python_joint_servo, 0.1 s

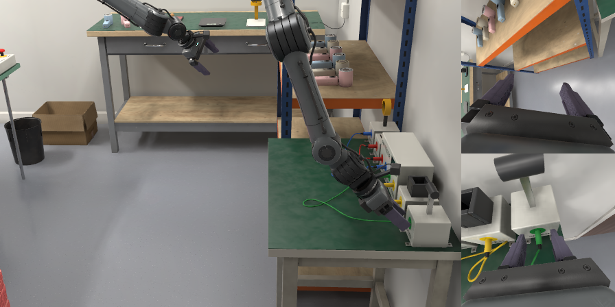R joints -29 45 -24 46 24 5 -92, 138 -717 58, 54 -45 -71, -64 -77 0, 49. L joints -58 40 -24 130 35 -24 129, 213 269 258, 71 0 -71, -66 -35 -66, 94. Torso joints 709. Base. Camera -935 -1464 833, 53 74 -42, 81 -59 -2
right.servo_j([-0.512, 0.794, -0.426, 0.802, 0.415, 0.092, -1.599])
right.gripper.move(0.049)
left.servo_j([-1.016, 0.698, -0.413, 2.275, 0.613, -0.420, 2.256])
left.gripper.move(0.094)
torso.move(0.709)
base.move(0.000, 0.000, 0.000)

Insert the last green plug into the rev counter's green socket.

right.servo_j([-0.605, 0.829, -0.408, 0.923, 0.450, 0.032, -1.587])
right.gripper.move(0.060)
